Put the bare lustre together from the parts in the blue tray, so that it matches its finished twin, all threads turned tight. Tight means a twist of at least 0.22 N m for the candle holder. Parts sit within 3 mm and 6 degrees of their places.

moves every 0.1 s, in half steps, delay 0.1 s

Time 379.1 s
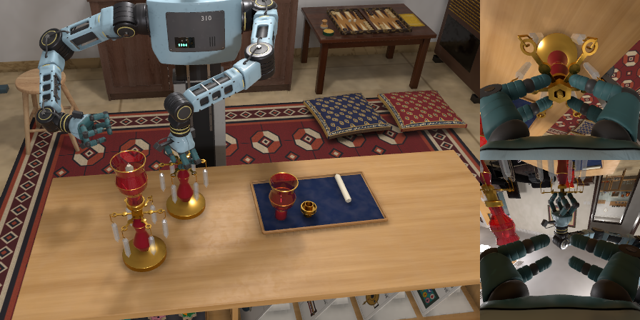C539 R398721552595501470530500595024t519480609i519520609m481520609r481480609e338689638 L455742536497600504436495577021t519518609i519481609m481482609r481518609e515675581

Li502513492m502512492r502488491
L504488504i502513492m502512492r502488491
Li502513492m502512492r502488491
Li502513492m502512492r502488491
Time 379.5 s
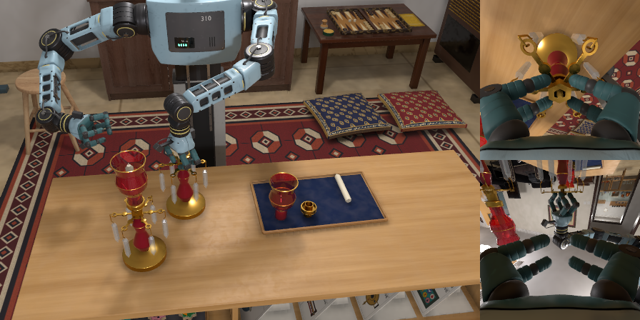C539 R398721552595501470530500595024t519480609i519520609m481520609r481480609e338689638 L455742536497600504437495577021t519518609i519481609m481482609r481518609e516675581

Li502513492m502512492r502488491
Li502513492m502512492r502488491
L502500502i502513492m502512492r502488491
L500500500i502513492m502512492r502488491
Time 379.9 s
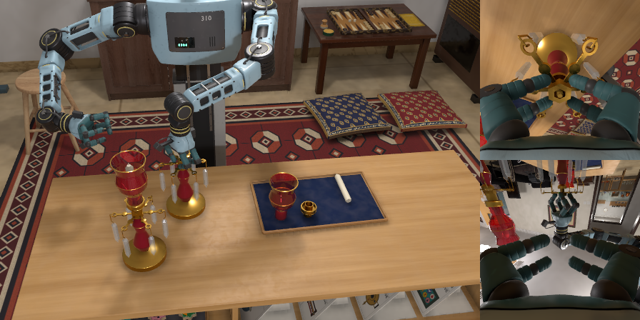C539 R398721552595501470530500595024t519480609i519520609m481520609r481480609e338689638 L455741536497600504437495578021t519518609i519481609m481482609r481518609e516675581

Li502513492m502512492r502488491
Li502513492m502512492r502488491
L500502502i502513492m502512492r502488491
L502504502500498502500i502513492m502512492r502488491
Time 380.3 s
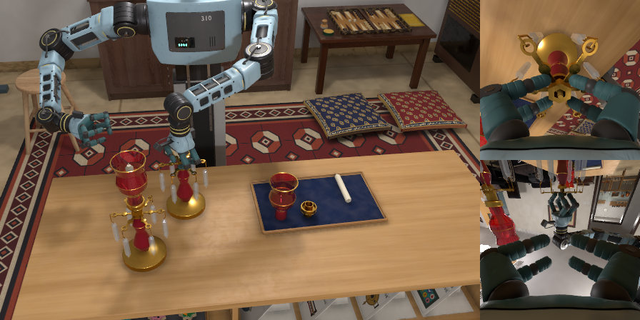C539 R398721552595501470530500595024t519480609i519520609m481520609r481480609e338689638 L455741536497600504437495578021t519518609i519481609m481482609r481518609e515675581

L502508502500496502500i502513492m502512492r502488492
L502510502500494502500i502513492m502512492r502488491
L502512502498494500500i502513492m502512492r502488491
L502514502i502513492m502512492r502488491
